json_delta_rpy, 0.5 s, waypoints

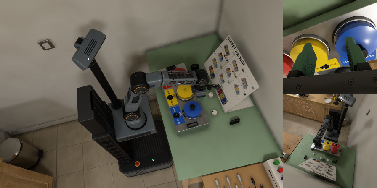R 499 -36 1035, -1 0 -100, -16 -99 0, 56. Base. Camera 221 -650 2240, -5 51 -86, 97 -20 -17

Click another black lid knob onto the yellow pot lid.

{"arm": {"position": {"x": 109.7, "y": 102.5, "z": -99.1}, "rotation": {"roll": 0.2, "pitch": -0.2, "yaw": 0.0}}}
